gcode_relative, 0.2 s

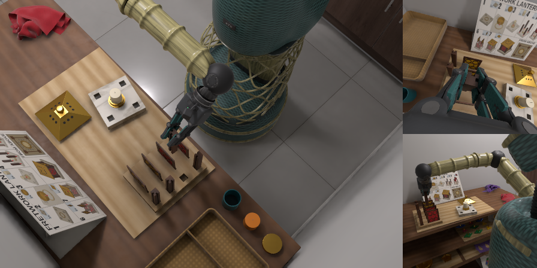R 739 197 250, 69 -10 -72, -17 -98 -3, 19. Camera 1115 535 1506, -32 -21 -92, -65 76 6

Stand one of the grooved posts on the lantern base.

G91 G1 X-14.1 Y-43.0 Z-8.2 A0.8 B-0.6 C-1.1 S8.5
